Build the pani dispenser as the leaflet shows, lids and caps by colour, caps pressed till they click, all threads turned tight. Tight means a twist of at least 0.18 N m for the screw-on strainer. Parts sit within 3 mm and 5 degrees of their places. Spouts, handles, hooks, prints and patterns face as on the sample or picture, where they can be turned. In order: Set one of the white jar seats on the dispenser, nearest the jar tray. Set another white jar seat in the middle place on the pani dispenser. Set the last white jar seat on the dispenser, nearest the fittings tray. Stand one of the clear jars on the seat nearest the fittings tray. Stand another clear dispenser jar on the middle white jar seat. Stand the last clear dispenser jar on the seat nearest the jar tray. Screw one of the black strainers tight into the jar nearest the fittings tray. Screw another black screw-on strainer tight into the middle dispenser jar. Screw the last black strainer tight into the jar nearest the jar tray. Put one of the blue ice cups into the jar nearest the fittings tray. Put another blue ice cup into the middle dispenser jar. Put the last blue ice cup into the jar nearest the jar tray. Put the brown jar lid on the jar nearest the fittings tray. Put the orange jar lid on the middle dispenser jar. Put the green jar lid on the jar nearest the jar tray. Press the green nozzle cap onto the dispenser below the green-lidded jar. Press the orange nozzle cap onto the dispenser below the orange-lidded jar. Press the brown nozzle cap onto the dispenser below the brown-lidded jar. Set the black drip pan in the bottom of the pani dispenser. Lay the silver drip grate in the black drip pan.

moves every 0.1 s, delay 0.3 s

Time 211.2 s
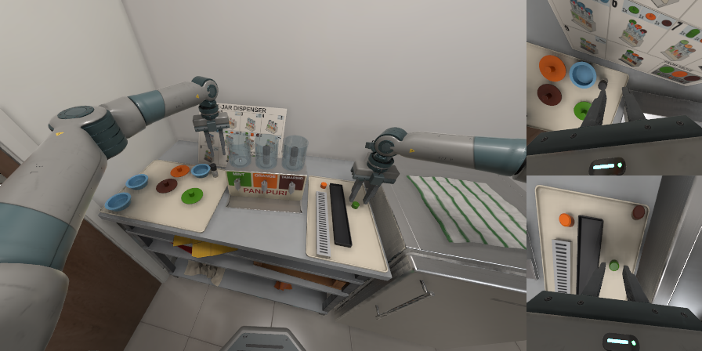C542 R591634367500600500598500479040e641545301 L447613415500600500597500525038e403545343 E502542

hold
hold
hold
hold
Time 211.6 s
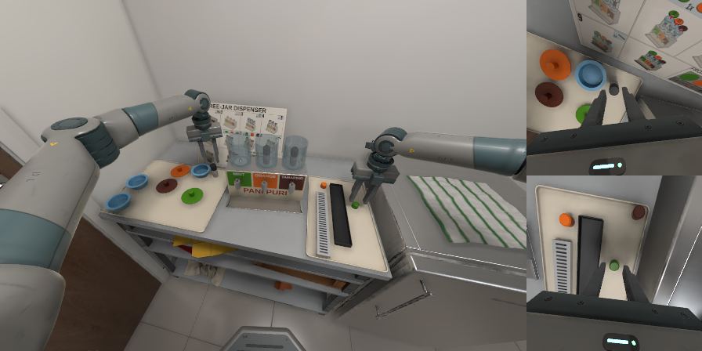C542 R591634367500600500598500479040e642545301 L440622414500600499595500531038e397551341 E502542

hold
hold
L501499499
hold
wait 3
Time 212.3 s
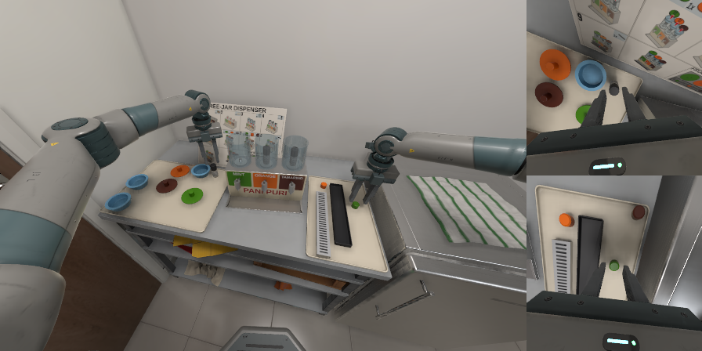C542 R591634367500600500598500479040e641545302 L440622414500600499595500531038e397551341 E502542

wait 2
L499504498
L498509498501499500500
L498517498
L499520499
L500519499
L500513499
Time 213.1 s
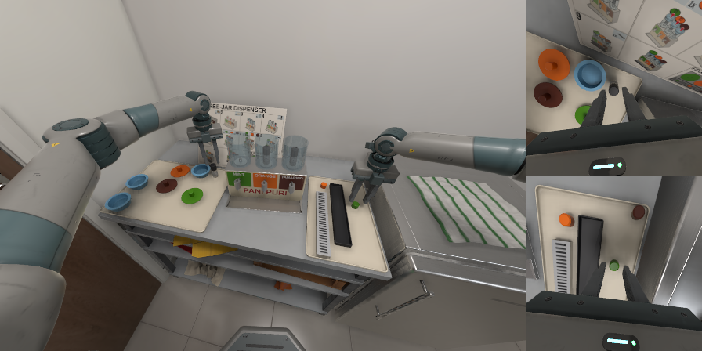C542 R591634367500600500598500479040e641545302 L440623414500600500595500531038e396552341 E502542

L499507499
hold
hold
L500499499500500500481
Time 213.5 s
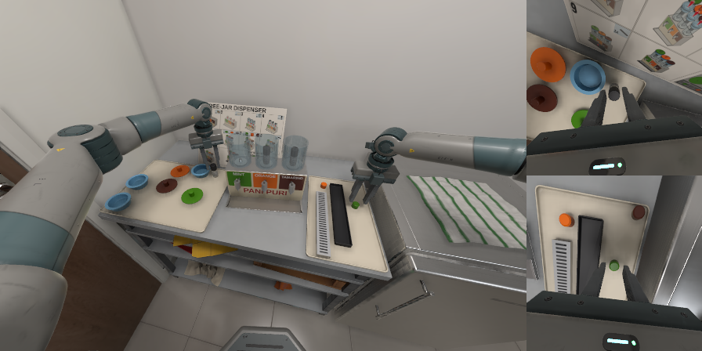C542 R591634367500600500598500479040e641545301 L440630414500600500595500531038e396555340 E502542

hold
hold
hold
hold
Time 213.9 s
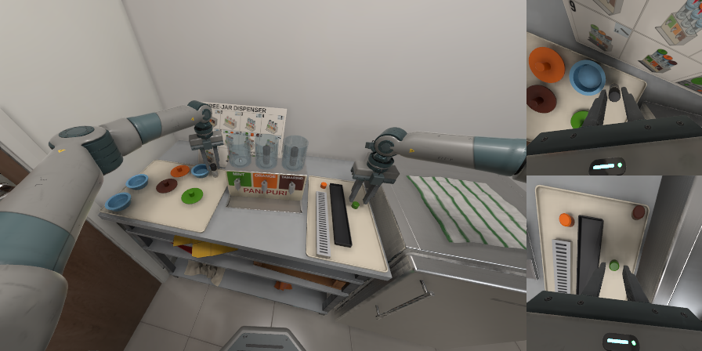C542 R591634367500600500598500479040e641545302 L440631414500600500595500531025e396556340 E502542

hold
L501491499500497500500
L503483500500492500500
L505475502500486500500
L507474503500481500500
L508476504500478500500
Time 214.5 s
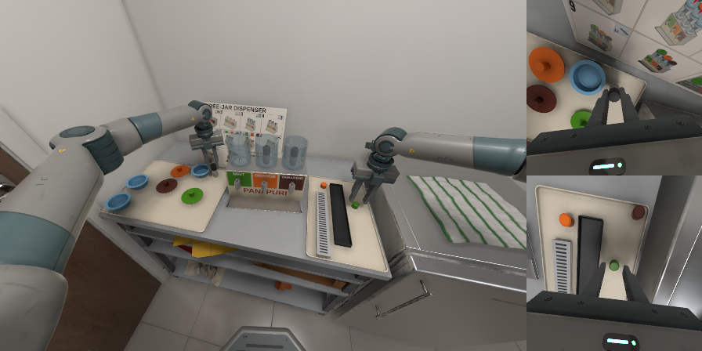C542 R591634367500600500598500479040e641545301 L440630414500600500595500532025e397555341 E502542

L509479504500477500500
L509482503500477500500
L509483503500477500500
L509483503500477500500
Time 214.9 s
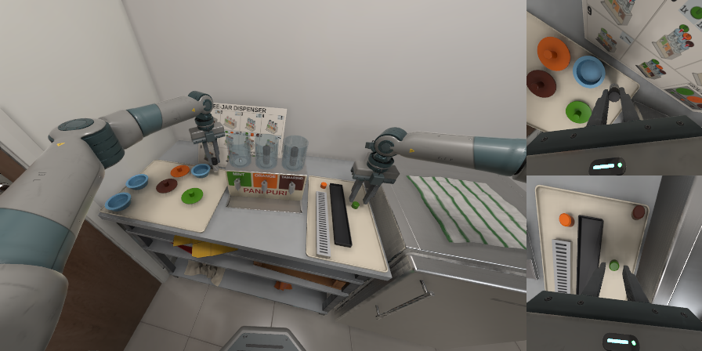C542 R591634367500600500598500479040e641545302 L442622416500600500586500551025e399551342 E502542

L508484503500477500500
L508484502501477500500
L508484502501477500500
L508484502500477500500
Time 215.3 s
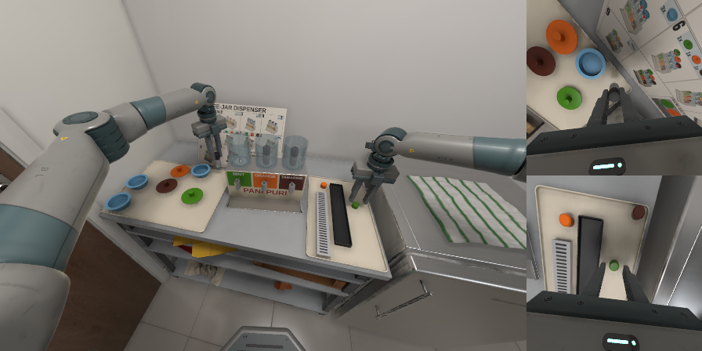C542 R591634367500600500598500479040e641545301 L446616417500600500568500573025e403548343 E502542

L508484501500477500500
L508484501500477500500
L508484501500477500500
L508484501500477500500
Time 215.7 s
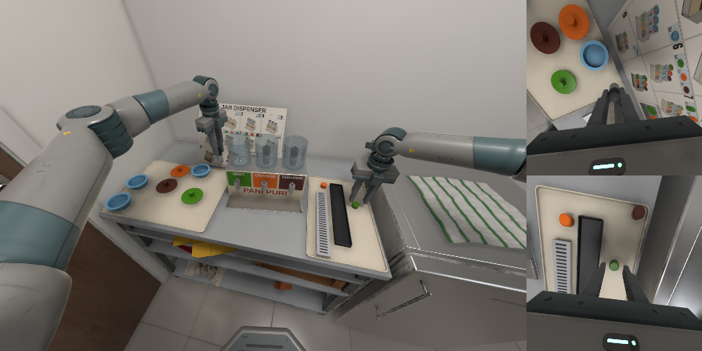C542 R591634367500600500598500479040e641545301 L449611419500600500545500589025e406545344 E502542

L508484500500477500500
L507484499501476500500
L507484499501476500500
L507484499500477500500
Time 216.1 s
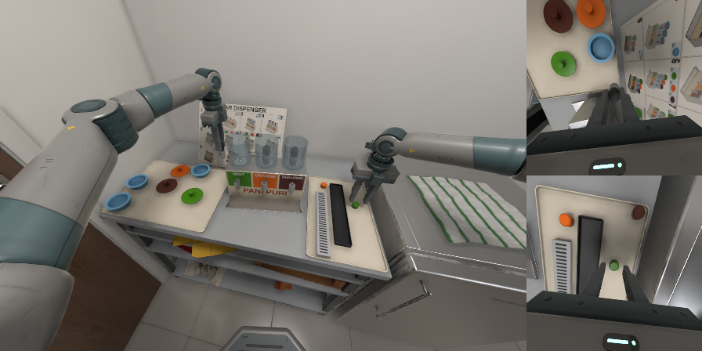C542 R591634367500600500598500479040e641545301 L452605419500600500518500598025e410543345 E502542

L507484499500477500500
L507484499500477500500
L506484498500477500500
L506484498500477500500e512490500
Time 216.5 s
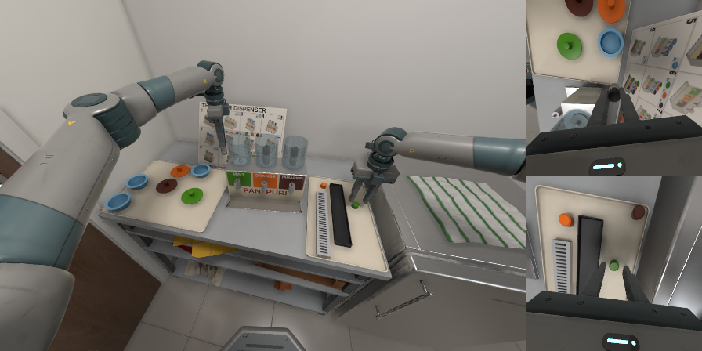C542 R591634367500600500598500479040e641545301 L455600420500600500489500599025e413540345 E502542

L506484497500477500500
L507484497501477500500
L506485497501477500500
L506485497500477499500
